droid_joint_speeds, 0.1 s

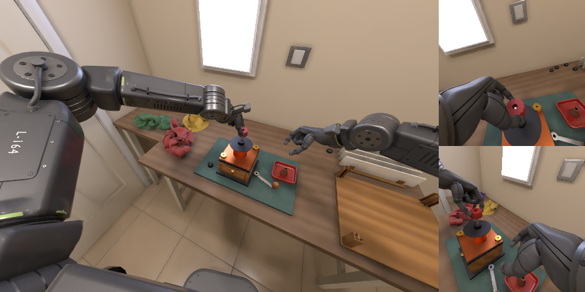R joints 105 64 -107 114 92 -38 49, 516 -157 228, -10 52 -85, 98 20 0, 22, tips 13 15 104, 13 64 105, 5 37 63, -9 34 55, -18 33 50. L joints 114 30 -115 104 69 -42 97, 568 4 237, 0 -43 -90, -100 0 0, 17, tips 13 -18 104, 13 -59 105, 6 -37 53, -9 -36 47, -18 -35 43. Torso joints 704. Base. Camera 134 13 577, 70 13 -70, 18 -98 0

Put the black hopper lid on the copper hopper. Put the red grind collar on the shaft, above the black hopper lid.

[0.00, 0.00, 0.00, 0.00, 0.00, 0.00, 0.00, 0.72, 0.000, 0.000, 0.000, 0.000, 0.000, 0.000, 0.000, 0.000, 0.000, 0.000, 0.000, 0.000, 0.000, 0.000, 0.000, 0.00, 0.00, 0.00, 0.00, 0.00, 0.00, 0.00, 0.98, 0.000, 0.000, 0.000, 0.000, 0.000, 0.000, 0.000, 0.000, 0.000, 0.000, 0.000, 0.000, 0.000, 0.000, 0.000, 0.000, 0.000, 0.000, 0.00]
